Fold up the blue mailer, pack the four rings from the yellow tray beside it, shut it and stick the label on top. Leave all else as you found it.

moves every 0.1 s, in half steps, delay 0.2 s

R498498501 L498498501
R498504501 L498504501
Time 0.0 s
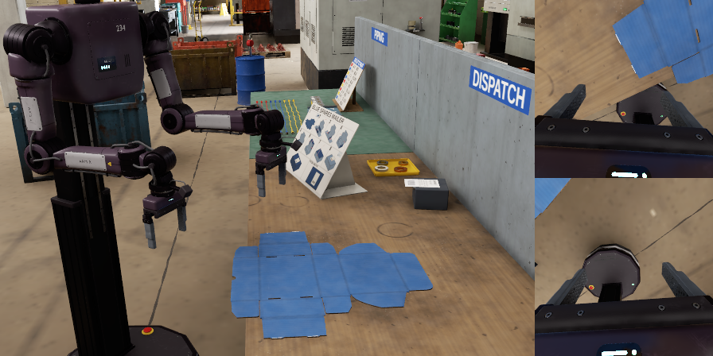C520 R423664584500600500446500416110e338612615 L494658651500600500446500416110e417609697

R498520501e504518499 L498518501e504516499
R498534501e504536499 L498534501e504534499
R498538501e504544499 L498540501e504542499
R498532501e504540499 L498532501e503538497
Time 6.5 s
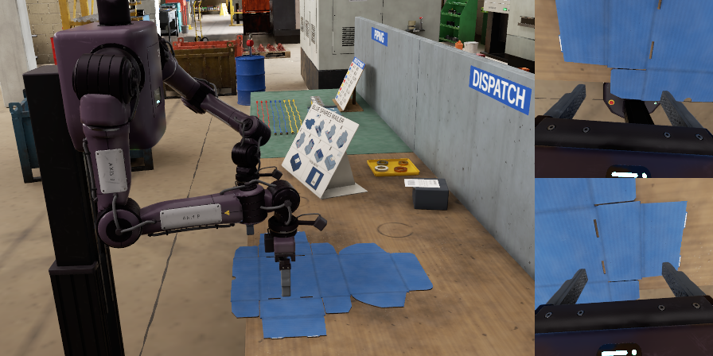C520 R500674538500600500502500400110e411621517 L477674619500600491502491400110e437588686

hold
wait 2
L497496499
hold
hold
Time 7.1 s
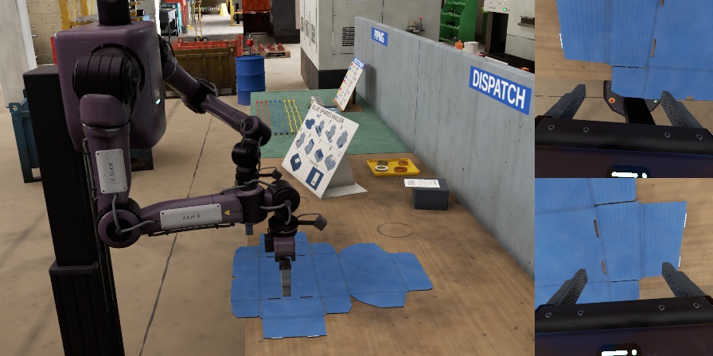C520 R500674538500600500502500400110e411621517 L477674619500600491501491400110e437588686

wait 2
R504496500499500496500
R518490502497500491500
R532482505496498484500
R545474513496496478500
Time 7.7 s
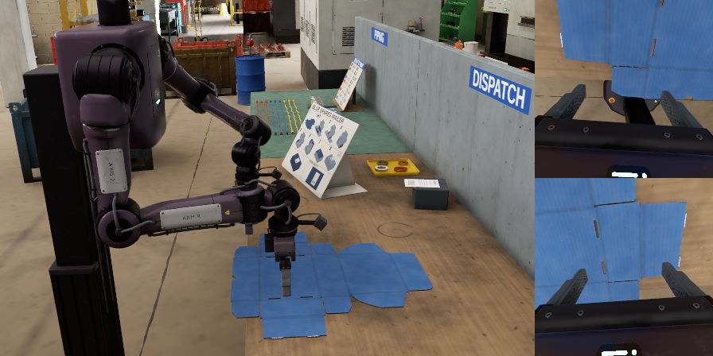C520 R501673538502600499502499400110e412621515 L477674619500600491501491400110e437588686

R554468519497496474500
R558462525499496468500
R558458536502494465500e539490456
R551458545504492464500e546486447
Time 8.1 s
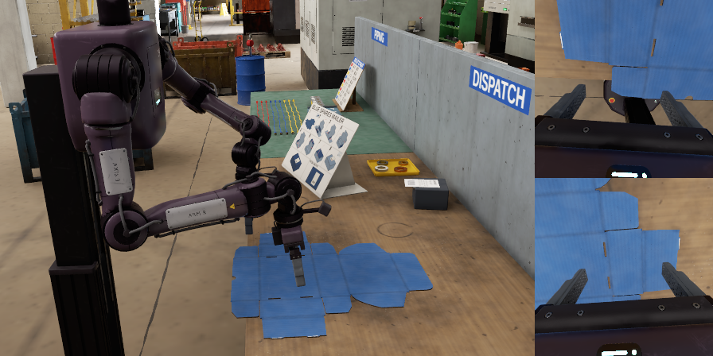C520 R510669541516599496504496400110e416621511 L477674619500600491501491400110e437588686

R538462552509488467500e547482442
R520470554514486474500e546478445
R500480553517484481500e545474443
R478494544518484491500e542468442
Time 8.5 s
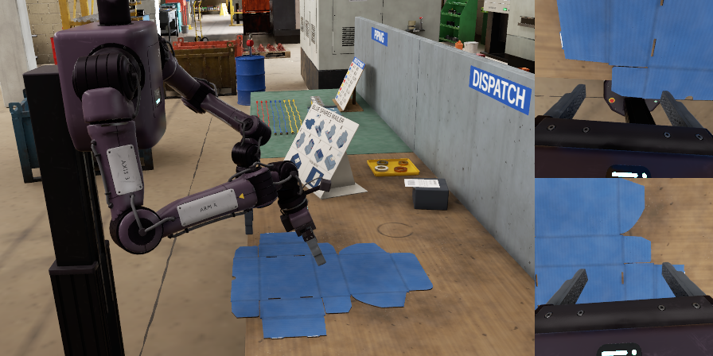C520 R522659552544590502510498401110e428617496 L477674619500600491501491400110e437588686

R458510530518486502500e540462441
R440524511515488512500e536458442
R428534490509490520500e533456445
R418540468506496528500e530454448
